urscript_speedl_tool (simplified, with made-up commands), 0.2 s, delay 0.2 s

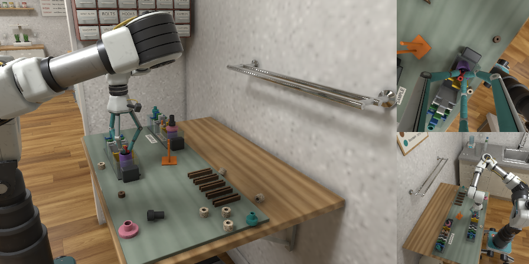R -255 450 938, 0 100 0, -90 0 -44, 7, tips 0 -14 198, 5 5 196, -6 7 196. Base. Camera 1332, 0 38 93, 100 0 0

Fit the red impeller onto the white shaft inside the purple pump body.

speedl(in_tool([0.002, 0.002, 0.010, 0.00, 0.00, 0.00]), a=5)
rq_move(255)
set_thumb([0.000, 0.000, 0.000])
set_index([-0.010, -0.003, -0.005])
set_middle([0.002, 0.010, 0.003])
set_base([0.000, 0.000, 0.00])
